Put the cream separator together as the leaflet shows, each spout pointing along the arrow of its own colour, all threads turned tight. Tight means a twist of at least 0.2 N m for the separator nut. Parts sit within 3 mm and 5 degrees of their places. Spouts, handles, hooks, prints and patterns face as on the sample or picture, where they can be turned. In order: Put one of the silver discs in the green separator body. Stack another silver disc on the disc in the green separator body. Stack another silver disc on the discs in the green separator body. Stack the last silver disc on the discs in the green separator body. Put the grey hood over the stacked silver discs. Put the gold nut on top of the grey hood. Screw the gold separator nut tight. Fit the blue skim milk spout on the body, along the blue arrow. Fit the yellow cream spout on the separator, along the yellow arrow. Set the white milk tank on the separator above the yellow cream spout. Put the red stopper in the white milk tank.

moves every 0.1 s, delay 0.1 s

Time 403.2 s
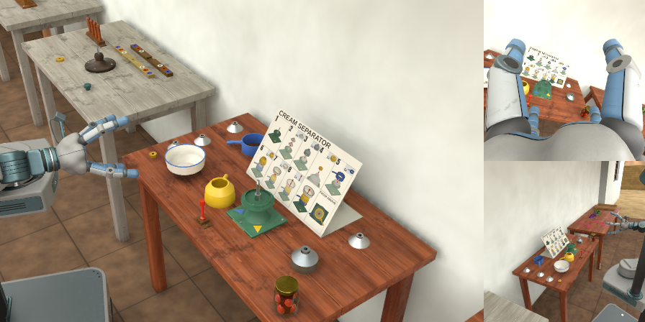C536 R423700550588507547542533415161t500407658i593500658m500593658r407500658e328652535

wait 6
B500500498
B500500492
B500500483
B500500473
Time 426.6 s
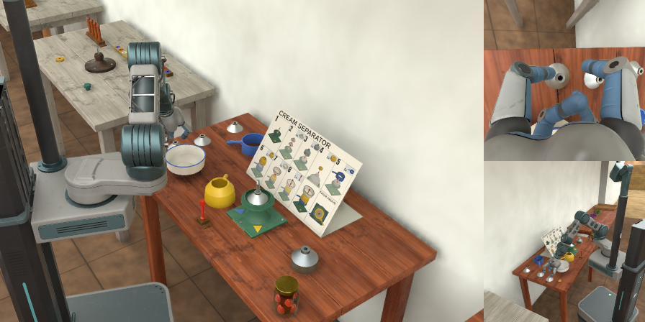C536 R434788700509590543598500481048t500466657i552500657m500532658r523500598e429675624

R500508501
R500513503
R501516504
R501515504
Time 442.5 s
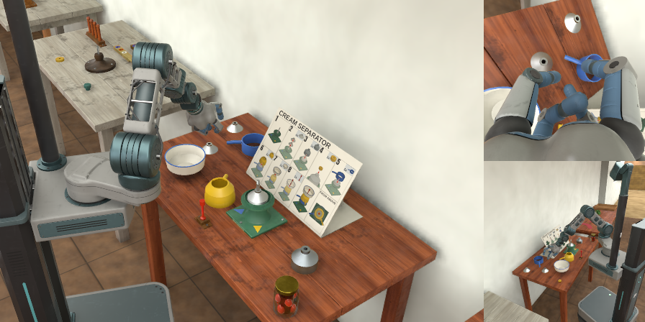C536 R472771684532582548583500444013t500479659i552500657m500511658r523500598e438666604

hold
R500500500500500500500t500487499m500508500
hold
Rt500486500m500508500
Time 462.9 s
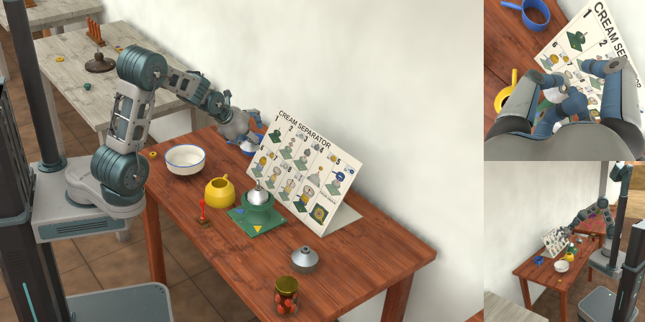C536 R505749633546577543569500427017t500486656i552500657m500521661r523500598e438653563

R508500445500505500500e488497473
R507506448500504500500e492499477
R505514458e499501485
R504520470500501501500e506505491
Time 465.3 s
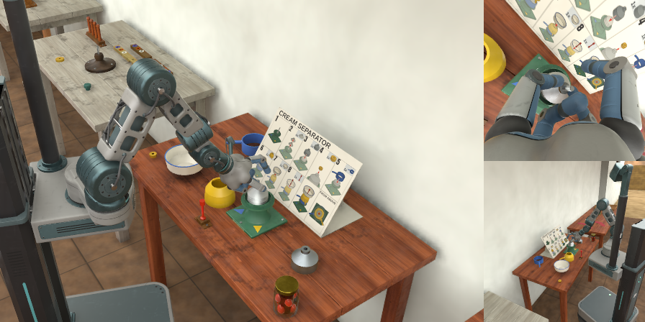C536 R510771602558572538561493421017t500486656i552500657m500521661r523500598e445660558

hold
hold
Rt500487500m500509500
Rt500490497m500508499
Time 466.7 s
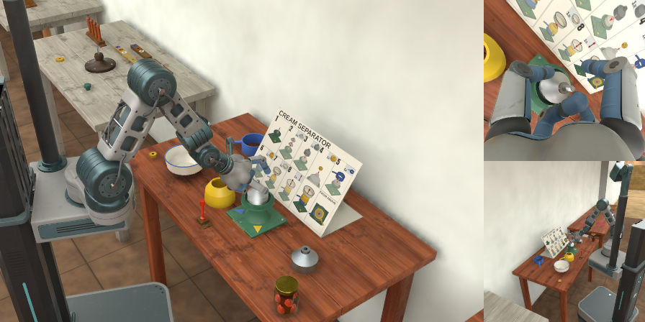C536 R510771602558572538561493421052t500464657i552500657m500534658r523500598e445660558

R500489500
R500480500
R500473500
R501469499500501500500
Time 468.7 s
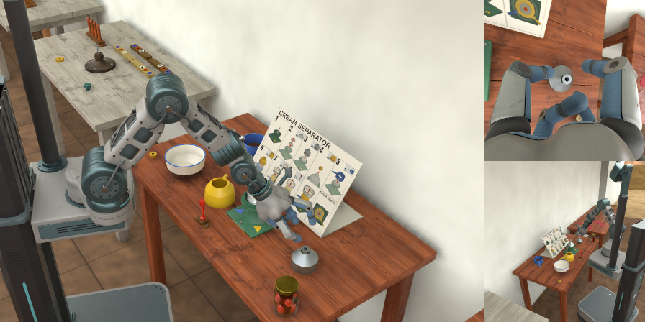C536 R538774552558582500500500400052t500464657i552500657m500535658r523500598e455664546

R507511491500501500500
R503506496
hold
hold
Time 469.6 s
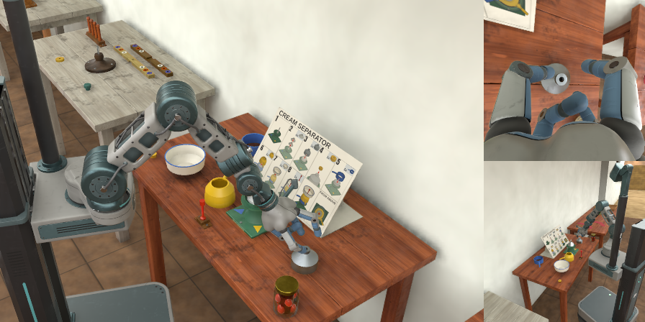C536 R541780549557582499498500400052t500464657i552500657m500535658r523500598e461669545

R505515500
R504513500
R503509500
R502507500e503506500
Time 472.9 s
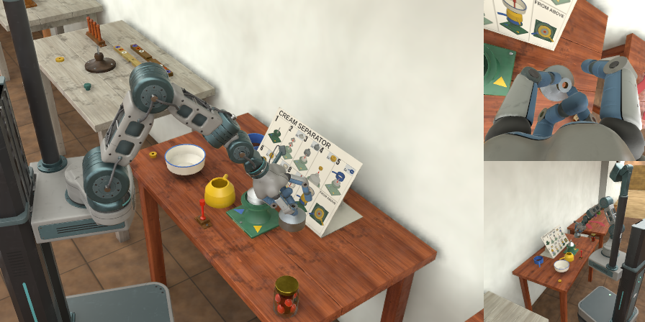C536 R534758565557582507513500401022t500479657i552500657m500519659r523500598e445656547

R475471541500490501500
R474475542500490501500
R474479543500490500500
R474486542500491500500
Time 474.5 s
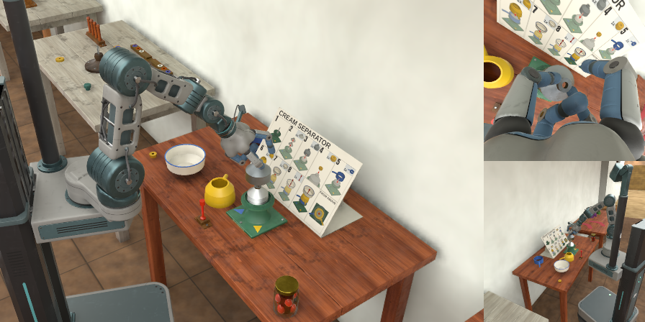C536 R510748601553582522539499408022t500479657i552500657m500519659r523500598e431650552

R499516499500500499500e506505505
R499521500
R500523499
R500523500
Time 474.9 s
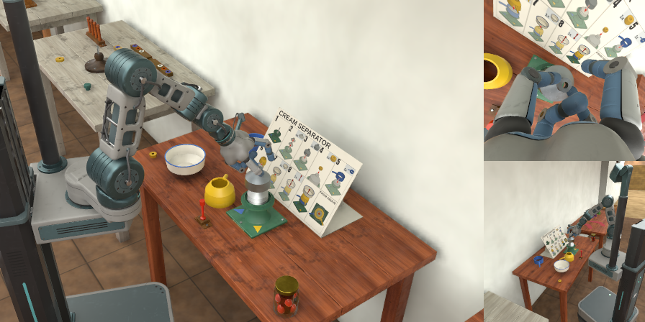C536 R510755601554581522539499408022t500479657i552500657m500519659r523500598e434651555

R500521500
R500518500
R500514500
R499512500
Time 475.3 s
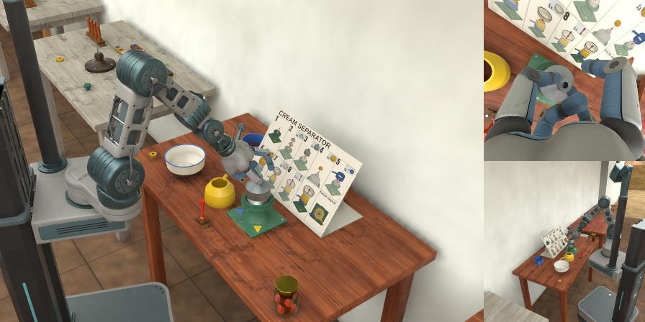C536 R510764601554582522539499408022t500479657i552500657m500519659r523500598e439654560

R499509500
R500507500
R500505499
R500503500
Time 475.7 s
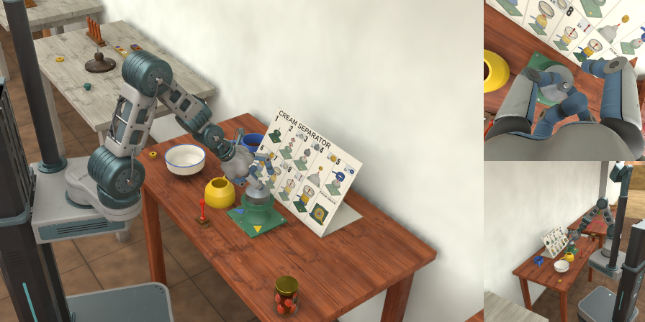C536 R510768601554581522539499408022t500479657i552500657m500519659r523500598e442655562

R500501500
hold
hold
Rt500486499m500508499
Rt500490496
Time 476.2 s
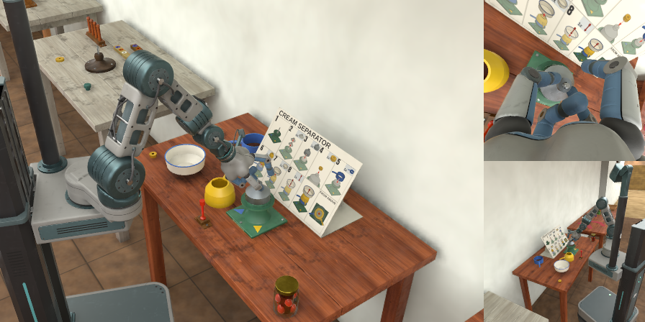C536 R510768601554581522539499408022t500479657i552500657m500519659r523500598e443656562

Rt500490496
Rt500490500m500509500
Rt500493503m500509500
Rt500496504
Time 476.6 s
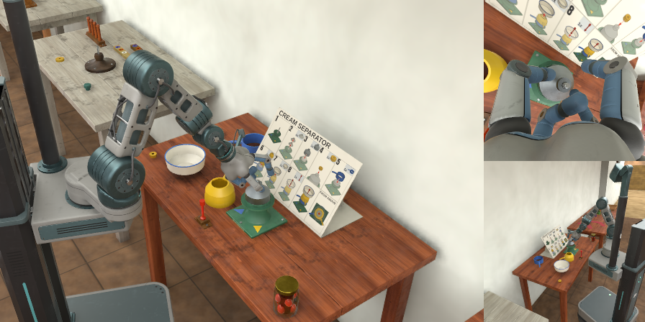C536 R510768601554581522539499408046t500465654i552500657m500529658r523500598e443656562

Rt500500502
Rt500501501
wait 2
R500496500t500504500i488500500m500499500r464500550
R499490500r443500559
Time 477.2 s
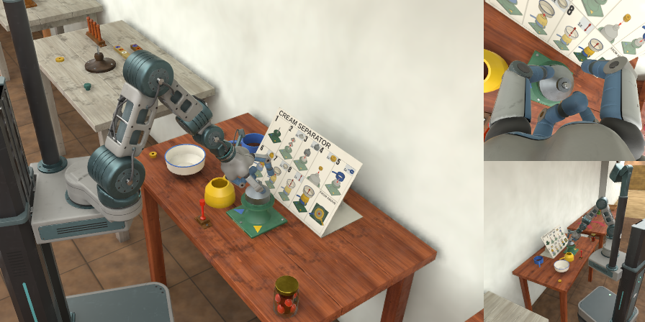C536 R510768601554581522539499408053t500463657i552500657m500535658r523500598e443656562

R498482501i488500500
R495476504499500500500t500501500i492500500r464500521
R488472512497497500500i492500500
R480471520495494500500
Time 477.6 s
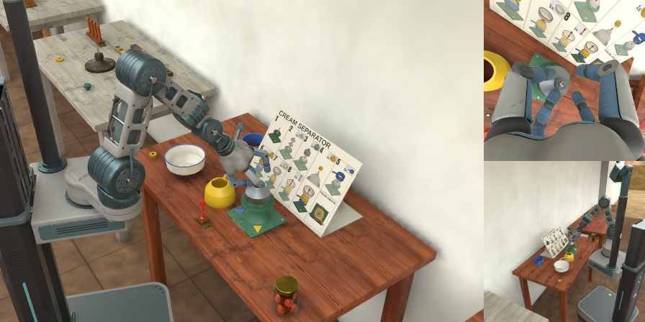C536 R509761601554581522539499408048t500467657i539500658m500534658r472500656e438653559

R471476528491488500500
R466482533487482500500
R463489536483475500500
R462494538480470500500
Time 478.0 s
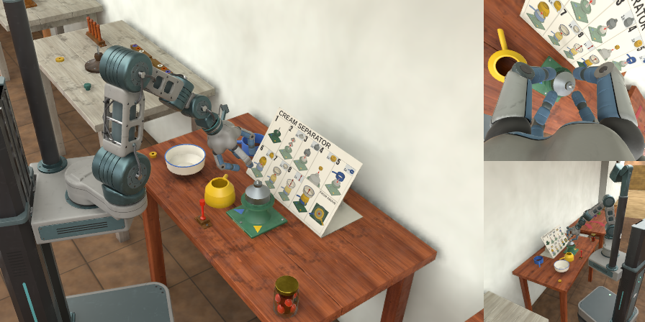C536 R498751612551584520554488417048t500467657i534500658m500534658r467500657e430650557

R462498538479467501500
R462501537479465501500e501502523
R462504537481464502500
R461506536482464502500
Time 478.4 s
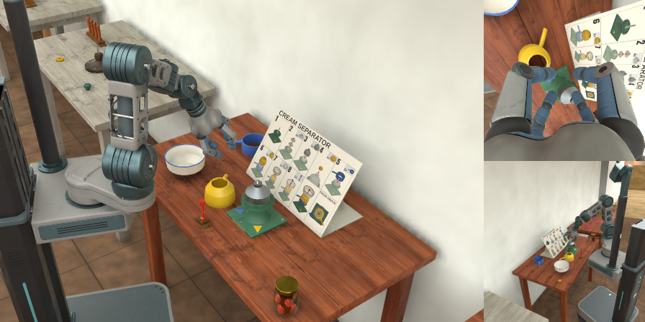C536 R481750627542589516585468457048t500467657i533500658m500534658r467500657e430650564

R463508537483464502500
R463509537484464503500
R462510535485463503500
R463512535486462504500
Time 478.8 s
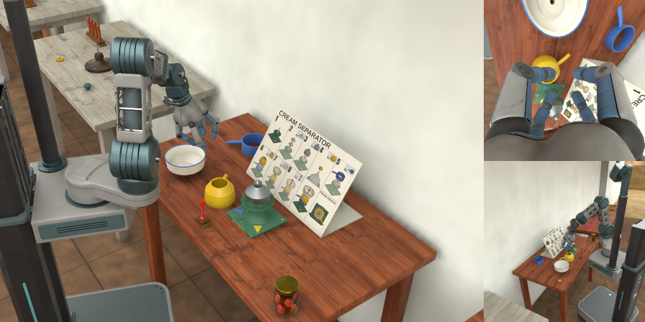C536 R464753642532594512593467515048t500467657i533500658m500534658r467500657e431651577

R463513535487462504500
R464514535488462504500
R464516535490462505500
R464518535491462506500
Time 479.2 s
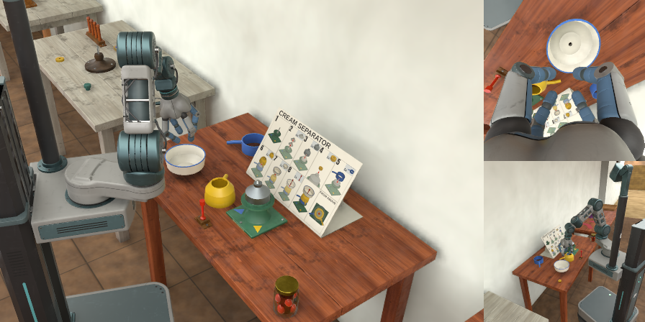C536 R448759657521597508571479568048t500467657i533500658m500534658r467500657e431654593

R465520533492461506500
R465521533493461506500
R466524533494463506500
R467526532496466506500
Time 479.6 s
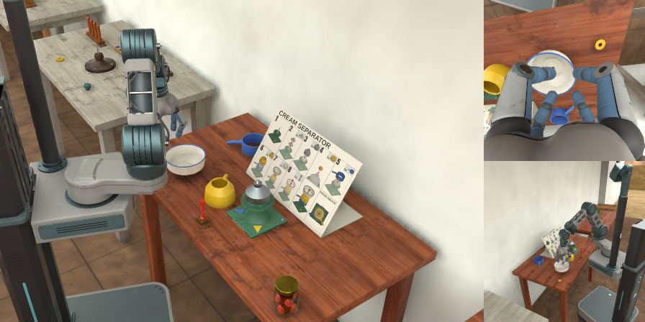C536 R432767671510599503523494597048t500467657i533500658m500534658r467500657e429660611

R469530530497471505500
R472533526498478504500e492527534
R479533520499487503500
R486530513501493502500
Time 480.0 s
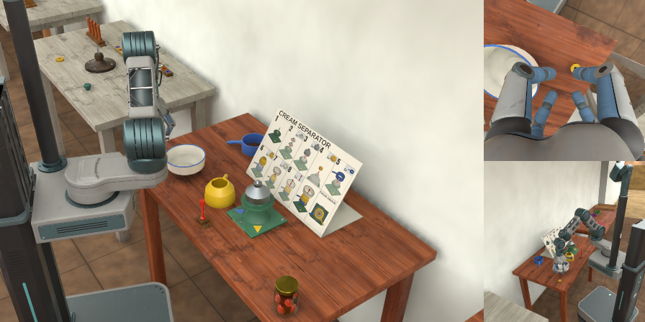C536 R418780684502600499480501598048t500467657i533500658m500534658r467500657e425670628

R493522507
R497514502
R500506500
R500502499500500500500
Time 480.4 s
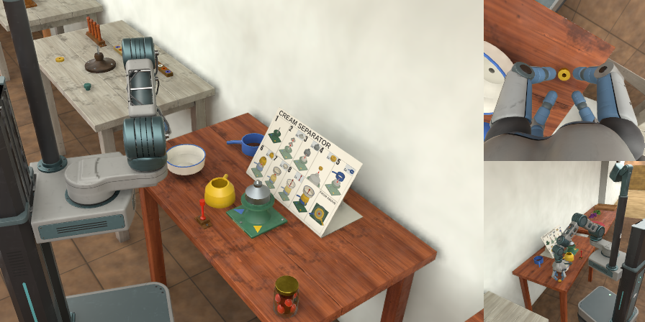C536 R414790687500600500474500597048t500467657i533500658m500534658r467500657e423676634

hold
hold
R501504500
R500508500
R500513500
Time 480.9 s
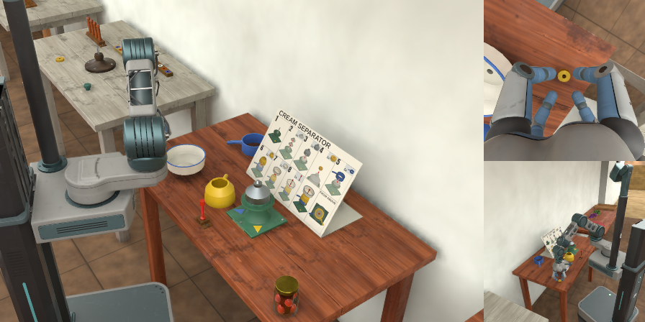C536 R414791687500600500474500597048t500467657i533500658m500534658r467500657e423677635

R500515500
R500515500
R500513500
R500510499
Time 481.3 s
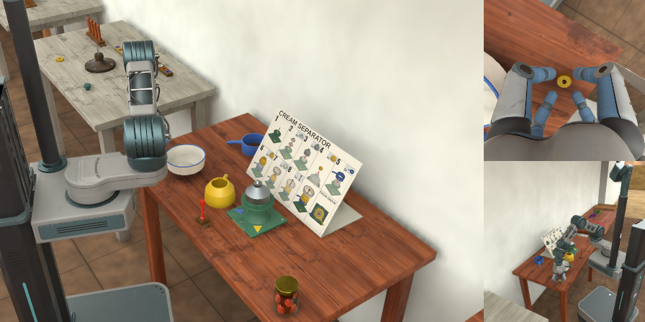C536 R414797687500600500474500597048t500467657i533500658m500534658r467500657e422680637

R500507500
hold
R500501500
hold
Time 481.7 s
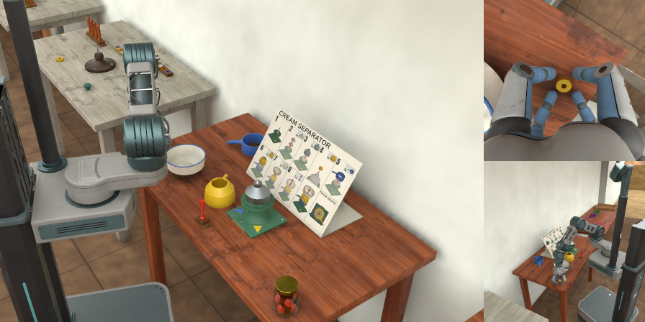C536 R414800687500600500474500597048t500467657i533500657m500533657r467500657e422682639

hold
Rt500512500i488500500m500488500r512500500
hold
Rt500511500i488500500m500488500r511500500
Rt500508497i488500495m500488495r512500495
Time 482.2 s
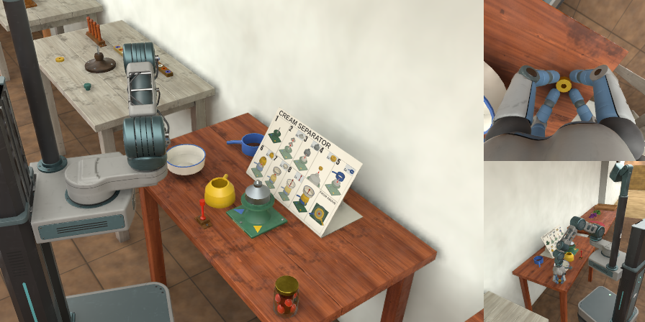C536 R414800687500600500474500597029t500477658i524500658m500524658r476500658e422682639

Rt500515492i477500487m500476487r524500487
Rt500516491i476500486m500475486r524500486
Rt500513493i479500488m500478488r522500488
Rt500515492i476500487m500475486r524500486
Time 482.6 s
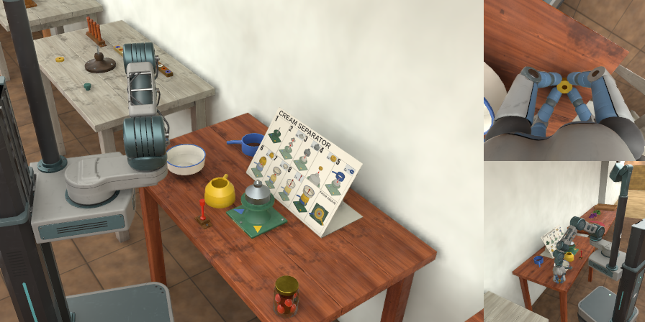C536 R414800687500600500474500597022t500480656i520500656m500521657r480500656e422682639

Rt500516492i475500486m500474485r526500485
Rt500516491i474500485m500473484
Rr527500484
R500497500
R500492500
R502483499t500517491i472500483m500471482r528500483
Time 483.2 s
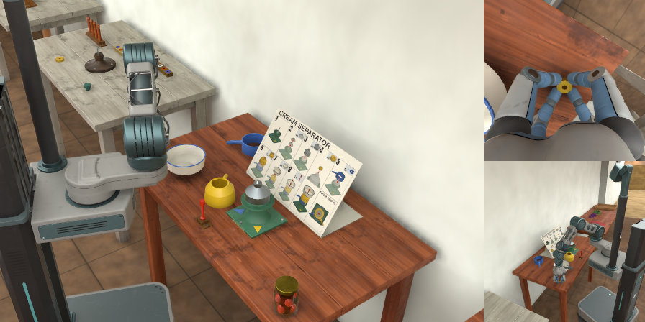C536 R414800687500600500474500597022t500481656i520500656m500521657r480500656e422682639

R504473497
R509464492500498500500
R515458485500494500500
R523457479500491500500
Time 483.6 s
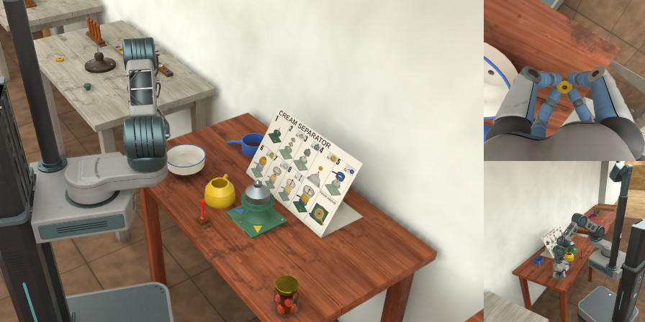C536 R416789686500600500473500596021t500481656i520500656m500521656r480500656e424675633

R529460474500487500500
R533466470499484500500
R535471468499482500500
R536475467499481500500
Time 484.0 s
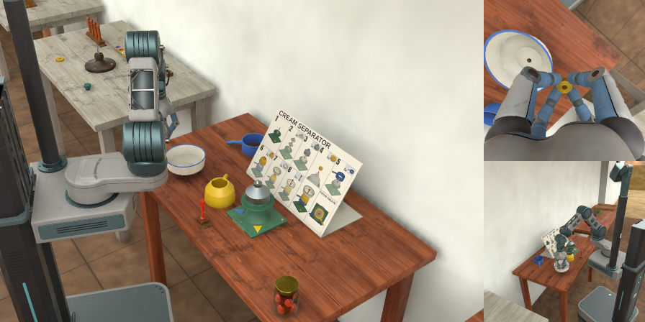C536 R428772675500600501456499590021t500481656i520500656m500521656r480500656e431663617

R538479466499481500500
R539482465499481500500
R539484464500481500500
R539485463500481500500
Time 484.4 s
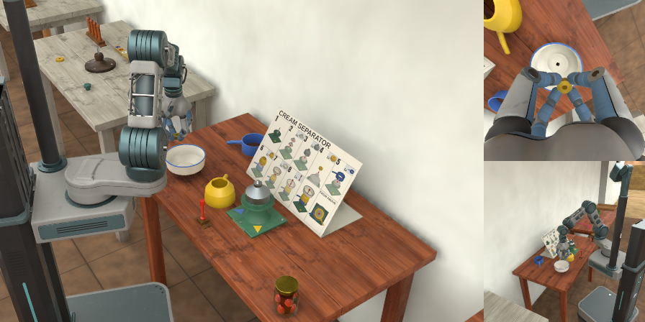C536 R444763661500600500433500574021t500481656i520500656m500521656r480500656e437657602

R540487463499480500500
R541489464499480499500
R540491464500481499500
R540492463500481500500
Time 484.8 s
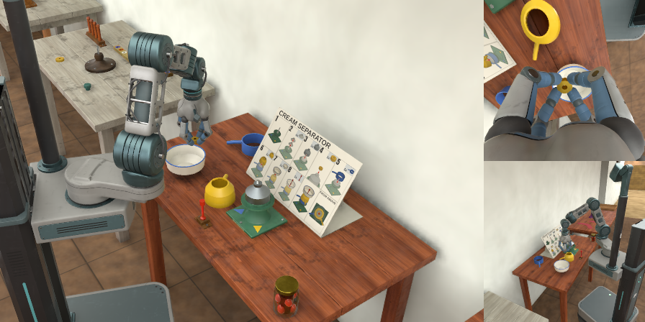C536 R461757646500600500415500552021t500481656i520500656m500521656r480500656e441654588

R541494463500480500500
R541495463500480499500
R541496463499481499500
R541498463499481500500
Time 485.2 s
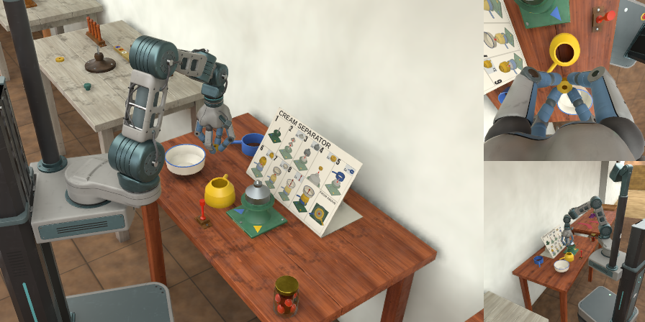C536 R479755630500600501403500526021t500481656i520500656m500521656r480500656e444653578

R541501463500481500500e513507484
R541502463500484499500
R540504462500487499500
R537507467500491499500
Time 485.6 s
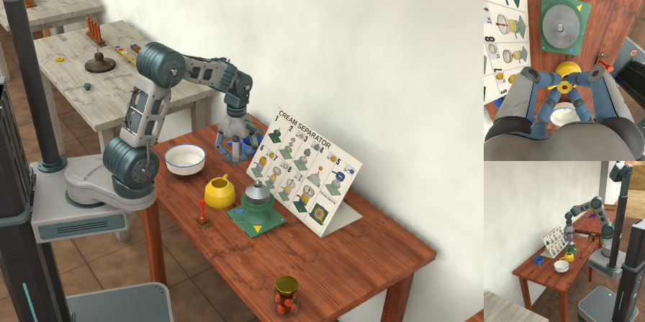C536 R497755614500600500400500500021t500481656i520500656m500521656r480500656e450655572

R531510472500495500500
R522510480500497500500
R513510489
R506508495
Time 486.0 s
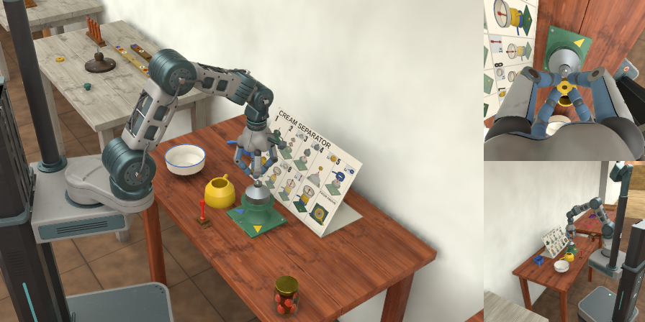C536 R510758603499600500400499490021t500481656i520500656m500521656r480500656e457659569

hold
R500500500
R499499501500500499500
hold
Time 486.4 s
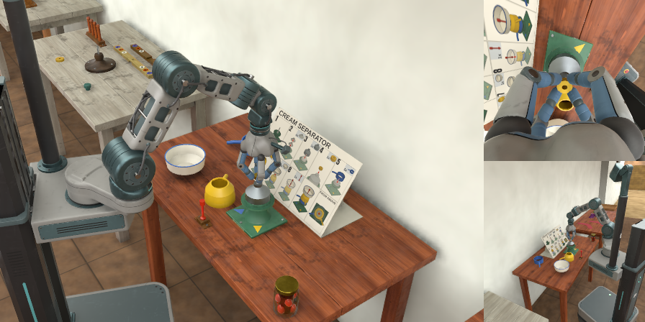C536 R512761601499600500401499490021t500481656i520500656m500521656r480500656e458660569

hold
R500501500500493500500
R500503500500486500500
R500505500500481500500
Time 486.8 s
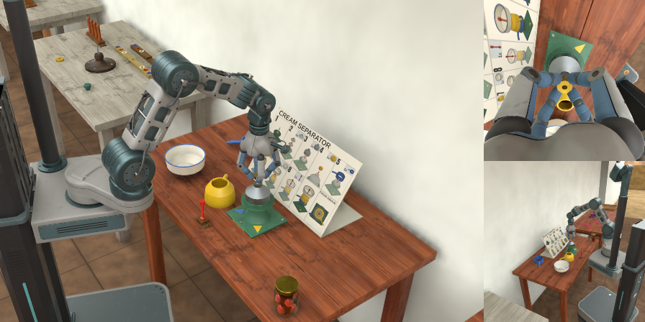C536 R511761602500600500401500486021t500481656i520500656m500521656r480500656e458659569

R500506501500480500500
R500506501500486500500
R500505500
hold
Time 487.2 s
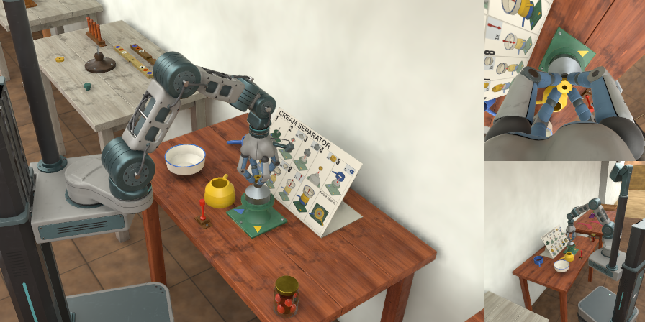C536 R511763602500600500407500462021t500481656i520500656m500521656r480500656e459660569

hold
R500500501500515500500t500516492m500470481r529500482
R500500501500531500500
R500501501500543500500
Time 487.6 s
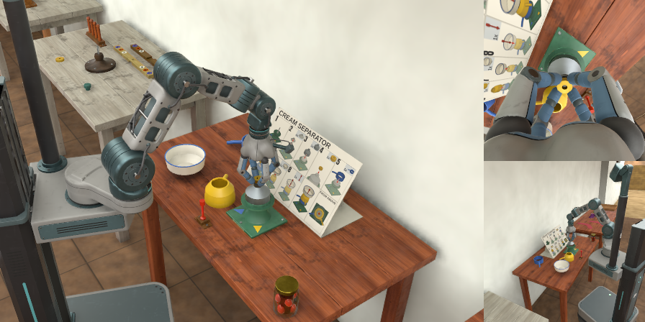C536 R511764601500600500405500469021t500480656i520500656m500521656r480500656e459660570

R500501501500550500500
R500500501500554500500
R500500501500555500500m500471482r528500483e501501500
R500501501500555500500
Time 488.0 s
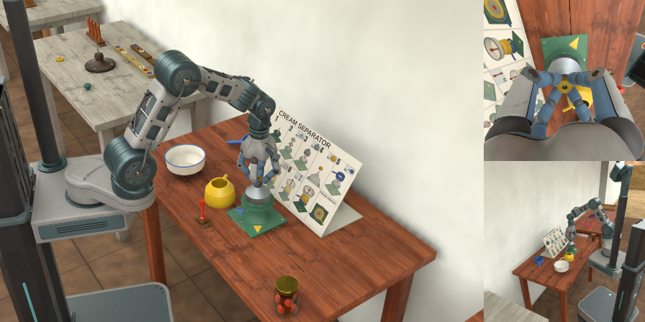C536 R511764601500600500407500536021t500480656i520500656m500520656r480500656e459659570

R500501501500555500500
R500501501500555500500
R500500501500555500500
R501500501500555500500
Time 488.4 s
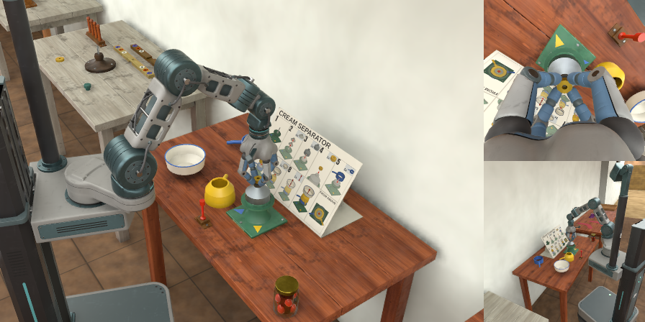C536 R511764601500600500462500592021t500480656i520500656m500520656r480500656e459659571

R501501501500555500500
R501501501500555500500
R501500501500555500500
R501500501500554500500
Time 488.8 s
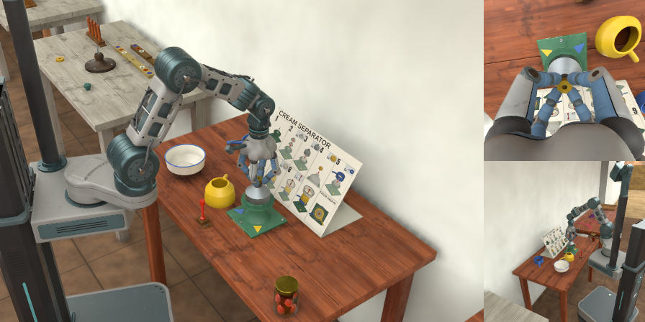C536 R511764601500600500541500591021t500480656i520500656m500520656r480500656e460658572

R501501501500554500500i473500484m500472483e501501501
R501501501501555500500
R501500501501555500500
R501501501500555500500
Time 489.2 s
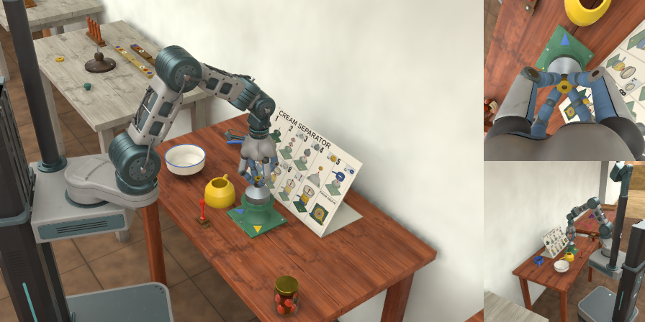C536 R511764601500600500594500535021t500480656i520500656m500520656r480500656e460658573

R501501501500555500500
R501500501500555500500
R501501501500554500500
R501501501500554499500
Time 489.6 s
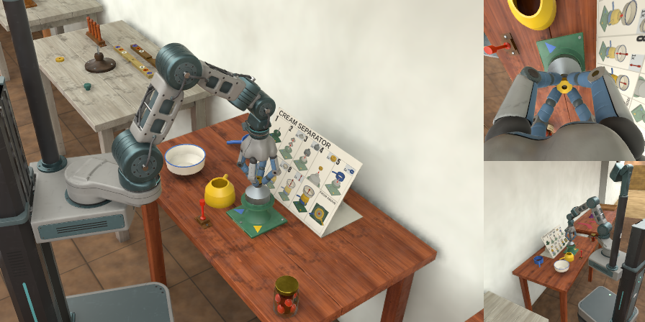C536 R511764601500600500590500456021t500480656i520500656m500520656r480500656e460656574

R501501501500555499500
R501501501500555500500
R501501501500555500500e501500502
R501501501500555500500
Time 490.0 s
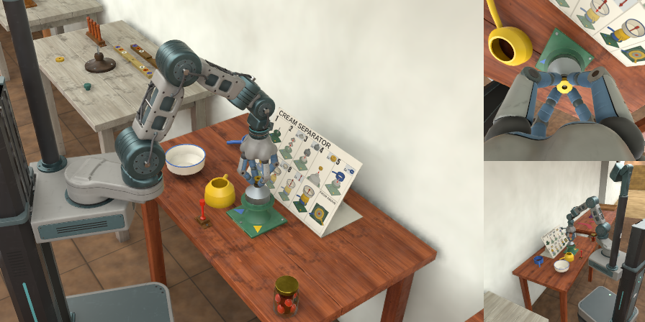C536 R511764601500600500531500405021t500480656i520500656m500520656r480500656e460655576

R501501501500555500500
R501501501500555500500
R501501501500553499500
R501501501500547499500
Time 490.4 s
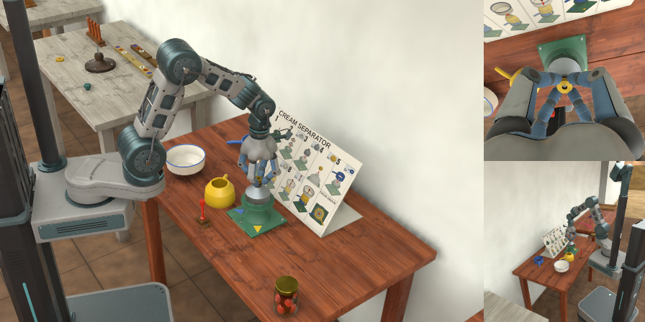C536 R511764601499600500453500412021t500480656i520500656m500520656r480500656e460655578

R501501501500537500500
R501501501500522500500
hold
hold
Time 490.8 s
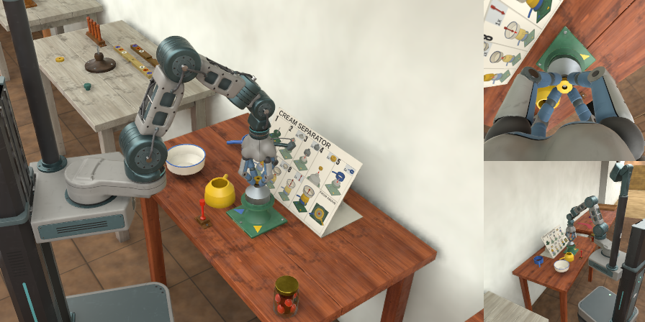C536 R511764601500600500414500449021t500480656i520500656m500520656r480500656e459654580

hold
R500500500500500500500
hold
hold
hold
R500500500500500500500
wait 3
Rt500511495i480500490m500480489r520500489
Rt500503498i494500497m500494497r506500497
Rt500499500i501500500m500501500r499500500
Rt500497500i503500500m500503500r497500500
Rt500495500i505500500m500505500r494500500
